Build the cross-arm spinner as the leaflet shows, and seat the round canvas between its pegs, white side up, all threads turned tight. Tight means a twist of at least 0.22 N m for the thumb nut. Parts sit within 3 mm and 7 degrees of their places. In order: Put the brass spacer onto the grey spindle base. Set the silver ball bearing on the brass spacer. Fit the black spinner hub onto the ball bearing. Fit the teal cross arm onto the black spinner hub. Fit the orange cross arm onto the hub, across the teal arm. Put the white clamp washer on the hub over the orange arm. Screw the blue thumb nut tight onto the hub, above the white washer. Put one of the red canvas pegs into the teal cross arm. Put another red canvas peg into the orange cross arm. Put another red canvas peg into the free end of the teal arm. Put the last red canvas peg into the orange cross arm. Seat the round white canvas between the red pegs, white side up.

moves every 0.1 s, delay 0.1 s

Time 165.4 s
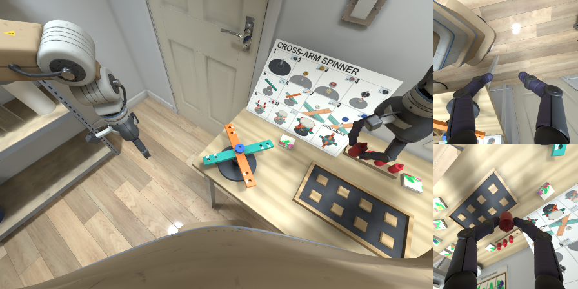C558 R585587306502600501471499596020t500483646i500519646e626499276 L442612321500600500431500572046t500531646i500469647e401520296

R436500520499478501500e449486546
R438500529499479502500
R440501534499479502500
R443503536500480502500
R448513533500482501500
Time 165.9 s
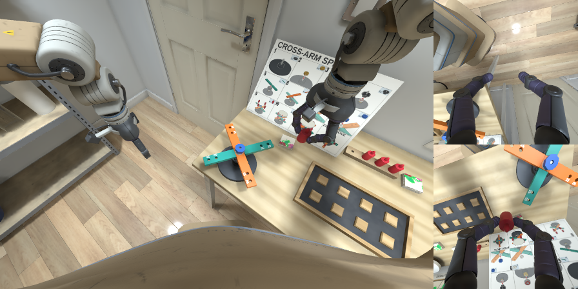C558 R553588322501600500436500577020t500483646i500519646e599495296 L442612321500600500431500572046t500531646i500469647e401520295

R455529528500485501500e450518529
R468540519501489501500e462525524
R483542510501494501500e478529519
R494536503e490525513
R499527500
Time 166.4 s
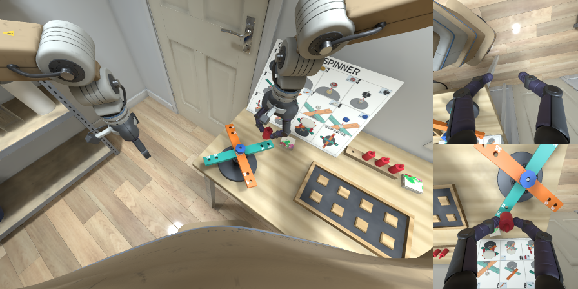C558 R542605329501600500427501568020t500483646i500519646e583506307 L442612321500600500431500572046t500531646i500469647e401520295

R500516499
hold
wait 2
R500499499
hold
R500502497502499499500
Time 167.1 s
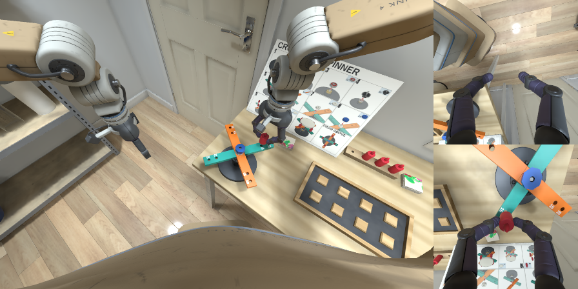C558 R542610330500600500427500568020t500483646i500519646e582509308 L442612321500600500431500572046t500531646i500469647e401520295

R500505496504499497500
R500508497
R500509498
R501508499
R501506499
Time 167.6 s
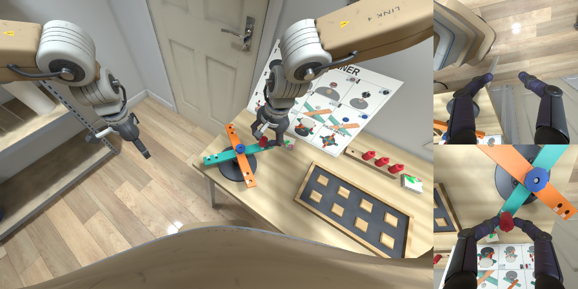C558 R542614329503600504426500567020t500483646i500519646e580511309 L442612321500600500431500572046t500531646i500469647e401520295

R500504499
R500503498
hold
hold
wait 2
R501499499
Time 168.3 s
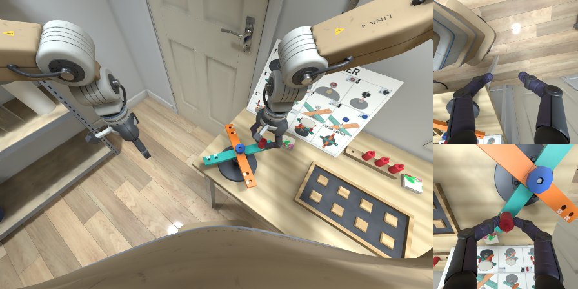C558 R542616329503600504426500567020t500483646i500519646e580512310 L442612321500600500431500572046t500531646i500469647e401520295

hold
R502500499
hold
R501499499
hold
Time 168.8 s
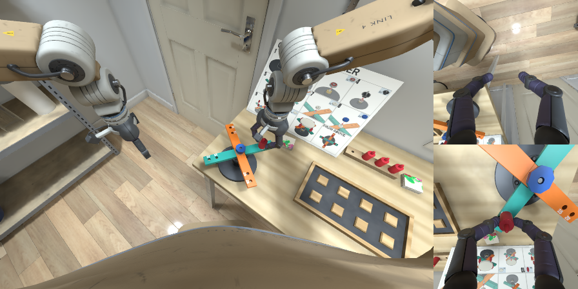C558 R542616329503600504426500567020t500483646i500519646e581513310 L442612321500600500431500572046t500531646i500469647e401520295

Rt500512495i500482493
Rt500504498i500494498
Rt500499500i500501500
Rt500497500i500503500
Rt500495500i500505500
Rt500488500i500510500
Rt500490500i500508500
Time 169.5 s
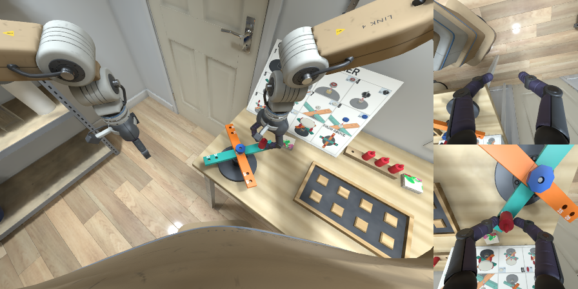C558 R542616329503600504426500567032t500476646i500525646e581513310 L442612321500600500431500572046t500531646i500469647e401520295

Rt500494500i500505500
hold
hold
R500497499
R500489499
R501479499
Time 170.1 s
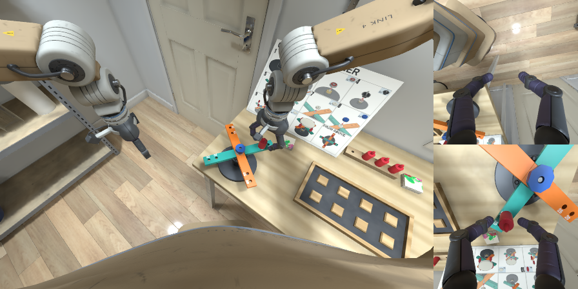C558 R542614329503600504426500567043t500470646i500529646e581512309 L442612321500600500431500572046t500531646i500469647e401520295

R503467498500501500500
R509459495500503500500e510474488
R526468490499507500500e524477485
R544483483499511500500e541488484
R557494479499515500500e556506484
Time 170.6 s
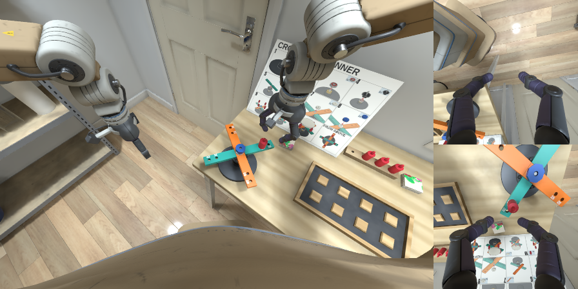C558 R555600325503600503434499575043t500470646i500529646e592501303 L442612321500600500431500572046t500531646i500469647e401520295

R563498478499516500500e561512479
R566500479499517500500e560511471 L501499499
R566499481499517500500e555510465
R567499485499518500500e551512461
R566499491499518500500e544515461
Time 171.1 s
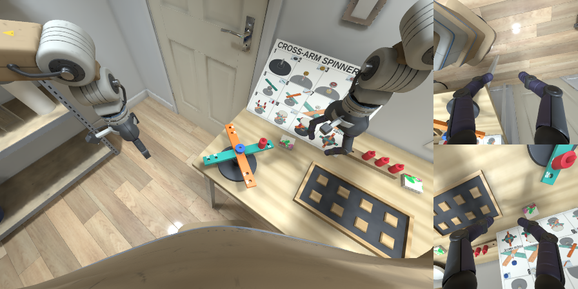C558 R588600316502600501460499592043t500470646i500529646e623507286 L442612321500600500431500572046t500531646i500469647e401520295

R567499498500518500500e535515463
R568498504500518500500
R568498510499518499500
R566499514499517499500
R566500518500517499500
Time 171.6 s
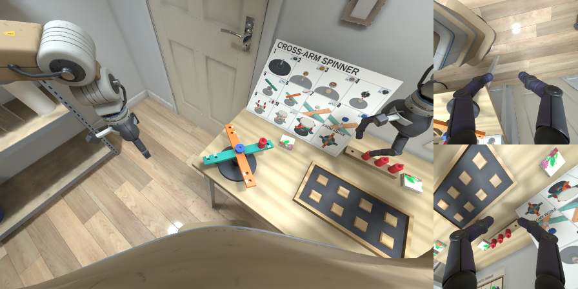C558 R622600320499600500490500600043t500470646i500529646e636515271 L442612321500600500431500572046t500531646i500469647e401520296

R565503520501517499500
R558516519501515499500
R547531515501512498500e492520523
R530540509500507498500e495529519
R514539505501503498500e496529514
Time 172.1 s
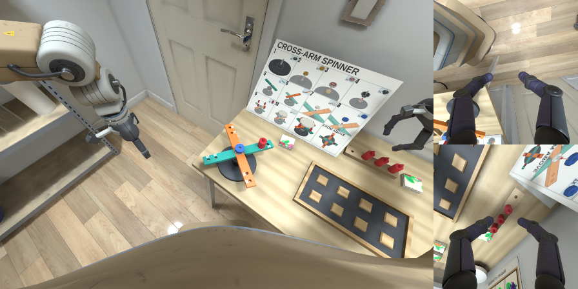C558 R644612327499600499511501599043t500470646i500529646e634523277 L442612321500600500431500572046t500531646i500469647e400520295

R504531502501501499500e498521509
R500521500e499516506
R499510500e498508505
hold
hold
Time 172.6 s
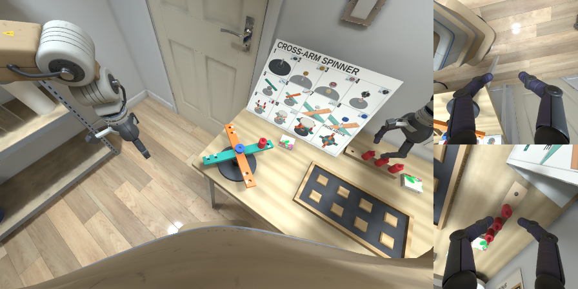C558 R646622328500600500512500599043t500470646i500529646e634530280 L442612321500600500431500572046t500531646i500469647e400520295

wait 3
R498498499
R497497499
hold
hold
R499498498
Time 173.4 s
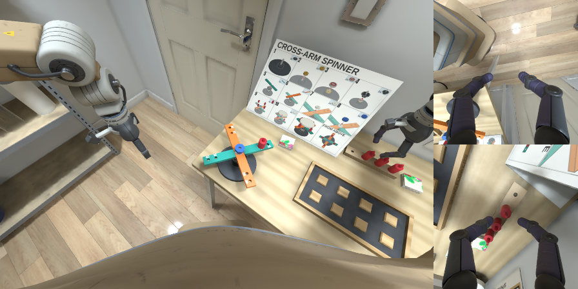C558 R645622328500600500512500599043t500470646i500529646e634530279 L442612321500600500431500572046t500531646i500469647e400520295

hold
R499502498
R499510499
R499517499
R500521499500501499500
R499521499
R499518499
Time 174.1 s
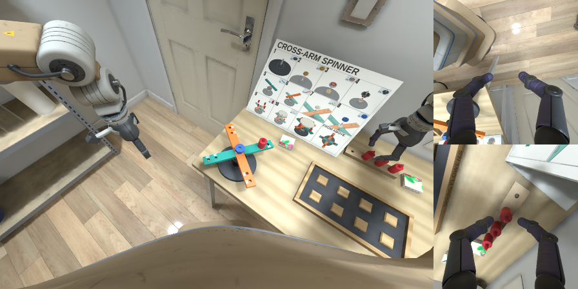C558 R646630328500600500513500599043t500470646i500529646e632534282 L442612321500600500431500572046t500531646i500469647e400520295

R499512499501500500500
R499505499
R499500499
hold
hold
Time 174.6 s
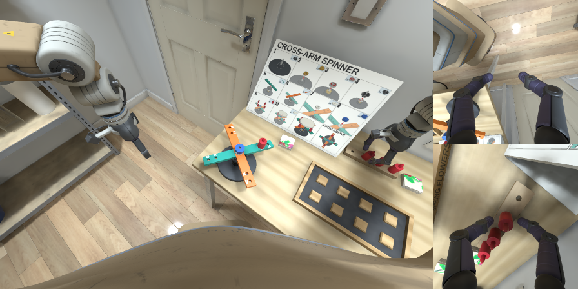C558 R646635328500600500513500599043t500470646i500529646e632536282 L442612321500600500431500572046t500531646i500469647e400520295

Rt500505500i500496500
hold
Ri500496500
Rt500505500i500496500
Ri500496500
Rt500505500i500496500
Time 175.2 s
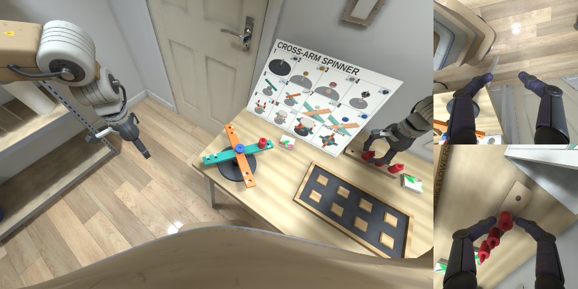C558 R646635328500600500513500599032t500477646i500525646e632536282 L442612321500600500431500572046t500531646i500469647e400520295

Rt500505500i500496500
Ri500496500
Rt500505500i500496500
Rt500501500i500499500
Rt500507498i500491497
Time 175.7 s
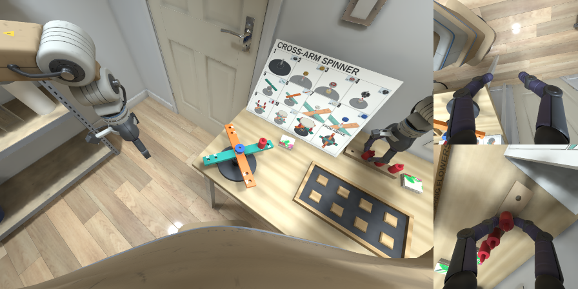C558 R646635328500600500513500599023t500481646i500521647e632536282 L442612321500600500431500572046t500531646i500469647e400520295

Rt500512495i500482493
Rt500516493i500476490
hold
R499493498t500516493
R499485498
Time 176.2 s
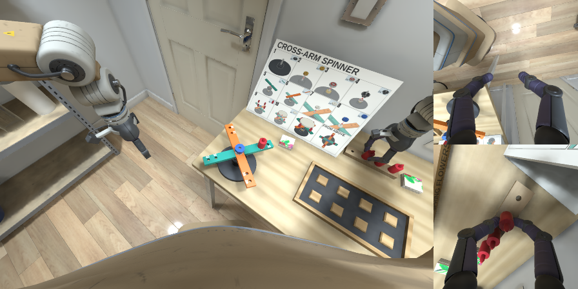C558 R646635328500600500513500599020t500483646i500519646e632536282 L442612321500600500431500572046t500531646i500469647e400520295

R498472498
R496458498500499500500
R489447497500497500500
R479443496500495500500
R465447494499492500500
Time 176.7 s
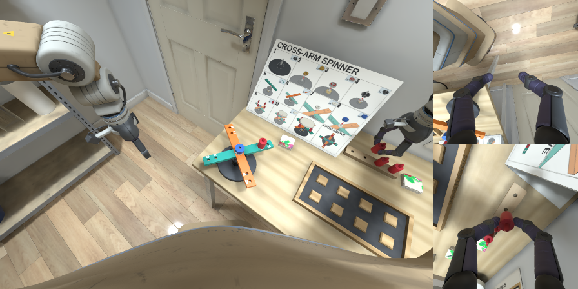C558 R643617328500600501510499599020t500483645i500519646e635527276 L442612321500600500431500572046t500531646i500469647e400520295

R453454492499488500500e498476497
R445465490499486500500e495476501
R440474490499485500500e493479505
R435480490499484500500e488478512
R434483490499484501500e482474517
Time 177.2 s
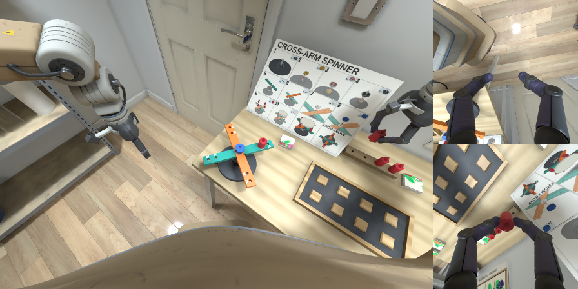C558 R618598324501600501488499599020t500483645i500519646e634516276 L442612321500600499431500572046t500531646i500469647e401520295

R434483491499483501500e477471520
R434485494499483501500
R434487498499483501500
R433489502499483501500
R433490506499483501500e454483533
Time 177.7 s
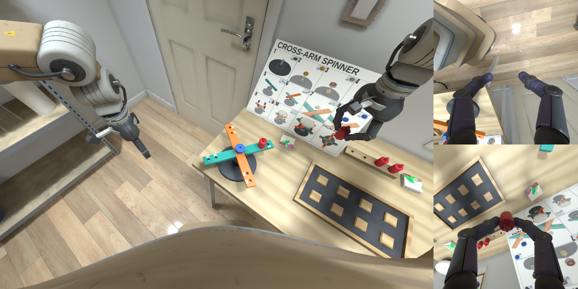C558 R585591323501600501459499591020t500483645i500519646e620505288 L442612321500600500431500572046t500531646i500469647e401520296

R433492508499482501500e448486532
R434493512499482501500e445490529
R436496516500483501500e443495526
R436497520500483501500
R437498521500483501500
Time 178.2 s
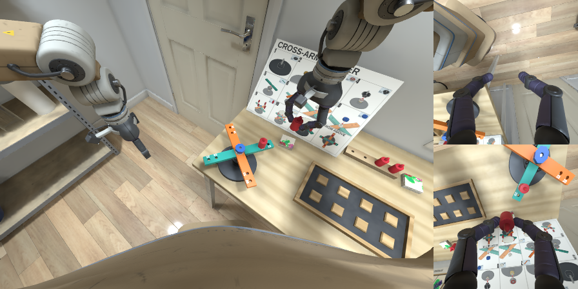C558 R550587330501600500432501573020t500483645i500519646e592499302 L442612321500600500431500572046t500531646i500469647e401520295

R438501522500483501500
R439504523501483501500
R447514521501485501500
R456529517501488500500
R470540512501491500500
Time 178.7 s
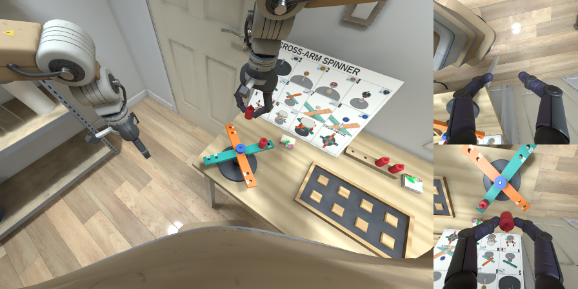C558 R523591341501600499416501553020t500483645i500519646e561506307 L442612321500600500431500572046t500531646i500469647e401520295

R485542506
R496535502501498501500
R501526500
R502515499
hold
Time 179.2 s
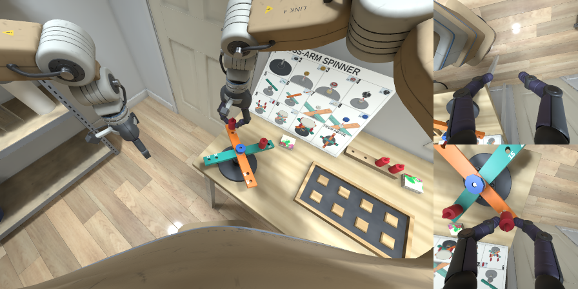C558 R516610343501600500412501548020t500483645i500519646e554518309 L442612321500600500431500572046t500531646i500469647e401520295

hold
R502499499
hold
hold
hold
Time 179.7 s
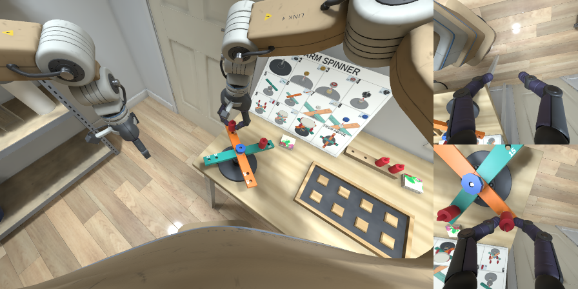C558 R517610343500600500412500548020t500483645i500519646e555518309 L442612321500600500431500572046t500531646i500469647e401520295

R503499498
hold
R503499498
hold
hold
R501499498
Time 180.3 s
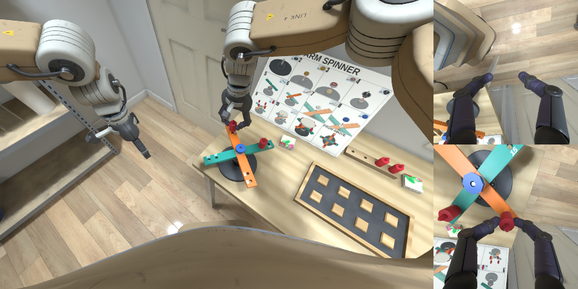C558 R517610343500600500412500548020t500483645i500519646e556518309 L442612321500600500431500572046t500531646i500469647e401520295

R502501497501500500500
R502503497502500500500
R502505497
R502507498
R502508499
R501506499
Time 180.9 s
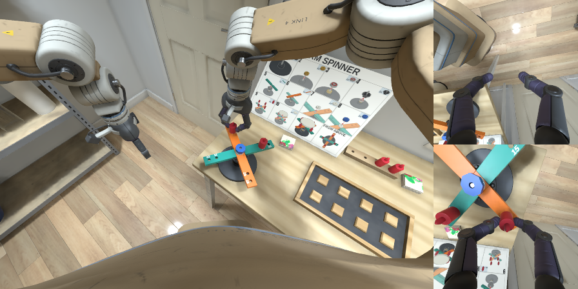C558 R518613343501600502412500548020t500483645i500519646e556520310 L442612321500600500431500572046t500531646i500469647e401520295

R501504499
R501503498
R501502498
hold
hold
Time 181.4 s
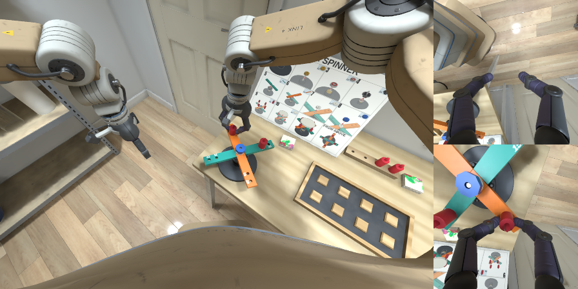C558 R518616343501600502412500548020t500483645i500519646e556521310 L442612321500600500431500572046t500531646i500469647e401520295

hold
Rt500508497i500488496
Rt500501500i500499500
Rt500498500i500502500
Rt500496500i500504500
Rt500489500i500509500
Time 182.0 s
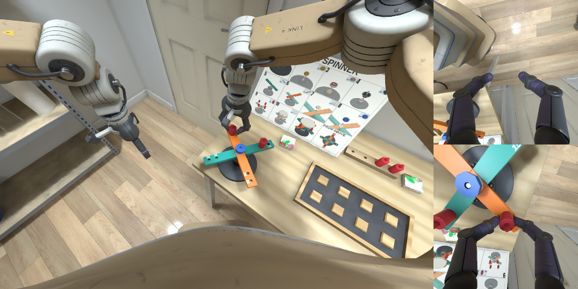C558 R518616343501600502412500548024t500481646i500522646e556521310 L442612321500600500431500572046t500531646i500469647e401520295

Rt500488500i500510500
Rt500492500i500506500
Ri500502500
R501494499i500499500
R501485499
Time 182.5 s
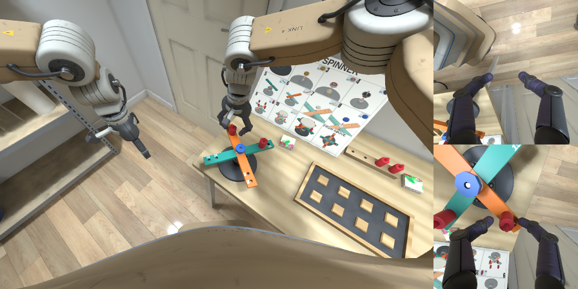C558 R518616343501600502412500548043t500470646i500530646e556521310 L442612321500600500431500572046t500531646i500469647e401520295

R503472498500501500500
R505461497e503475495
R516462492500506500500e515472496
R533475484499512499500
R550489478499518500500
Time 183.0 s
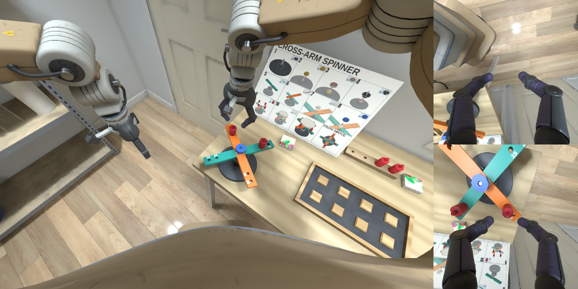C558 R524601340501600502417500555043t500470646i500529646e565510309 L442612321500600500431500572046t500531646i500469647e402520295

R559496475499521500500
R562498473499523500500
R563499472499523500500e562498487
R564500472499524500500
R564501474499524500500
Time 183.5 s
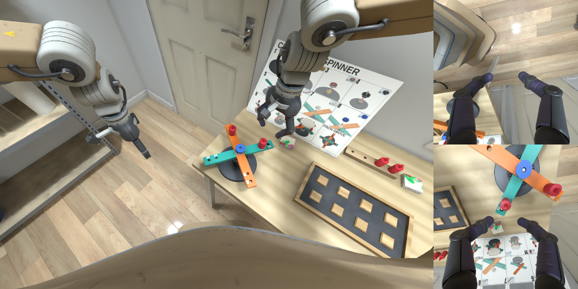C558 R551600329501600501440499580043t500470646i500529646e598508304 L442612321500600499431500572046t500531646i500469647e401520295

R565502477499524500500
R566504481499524500500
R565505484499523499500e548511466
R565506487500523499500e542512464
R564507491500523499500e537516464
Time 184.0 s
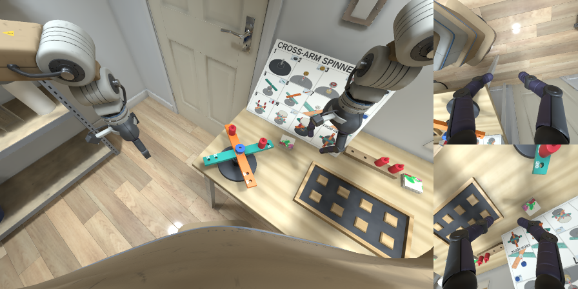C558 R587602319500600500483500599043t500470646i500529646e626514286 L442612321500600500431500572046t500531646i500469647e401520295

R565509494500524499500e530517466
R565511497500523500500
R566512501500523499500
R564513503500522499500
R565514504500523499500
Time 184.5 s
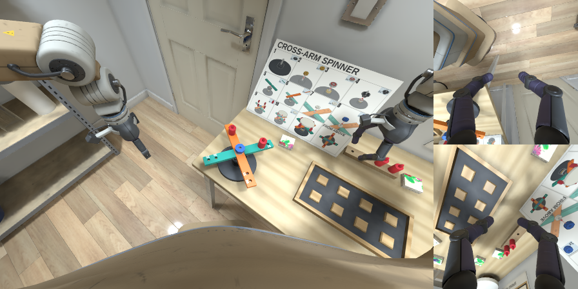C558 R617608318500600500520500598043t500470646i500529646e638523271 L442612321500600500431500572046t500531646i500469647e400520296

R565514505500523499500
R563513505500521498500
R557513505501519498500
R545513505501516498500
R532514504501511499500
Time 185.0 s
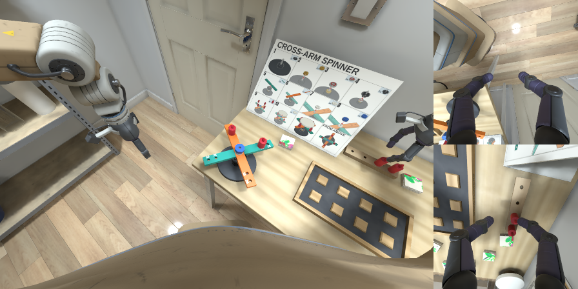C558 R649616320499600499554501584042t500470646i500529646e638528272 L442612321500600500431500572046t500531646i500469647e400520295

R515514503501505499500
R504511501
R499505500
hold
hold
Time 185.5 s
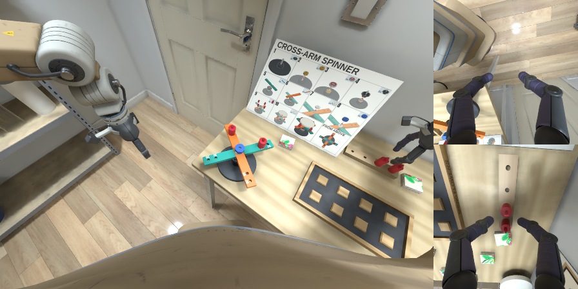C558 R655622321500600500560501580042t500470646i500529646e637530274 L442612321500600500431500572046t500531646i500469647e400520295

hold
R499498499
R498498499
R497497499
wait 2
R498498499
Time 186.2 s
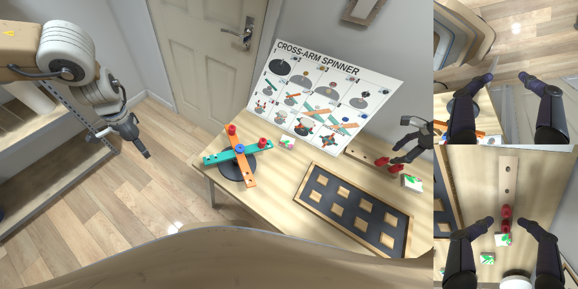C558 R654622321500600500560500580042t500470646i500529646e637530274 L442612321500600500431500572046t500531646i500469647e400520295

hold
R499500499
R499507499
R499515500500501499500e497512508
R499520500e496516508
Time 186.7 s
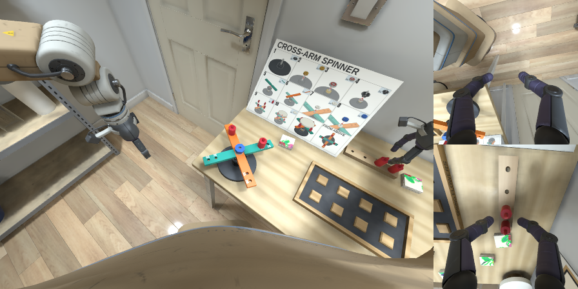C558 R654625322500600500561500580042t500470646i500529646e636532276 L442612321500600500431500572046t500531646i500469647e400520295

R500521499
R500519499
R499514499
R498507499
R499501498
